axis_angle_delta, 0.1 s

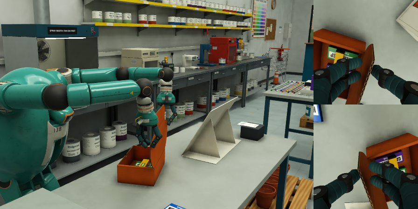R 609 -160 1006, 5 21 -98, -95 31 1, 12, tips 0 -16 145, 12 13 147, -12 14 147. L 614 163 1001, 3 -19 -98, 96 27 -2, 12, tips 0 16 145, 12 -13 147, -12 -14 146. Base. Camera 875 -1306 1438, -20 95 -23, 98 21 1

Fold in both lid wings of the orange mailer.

right position: -0.4 0.1 0.1; gripper: 0.6; thumb: 0.0 0.1 0.0; index: 0.0 -0.6 0.0; middle: 0.0 -0.6 0.0
left position: -0.3 0.0 0.0; gripper: 0.5; thumb: 0.0 -0.4 0.0; index: 0.0 0.5 0.0; middle: 0.0 0.4 0.0
base: 0.0 0.0 0.0
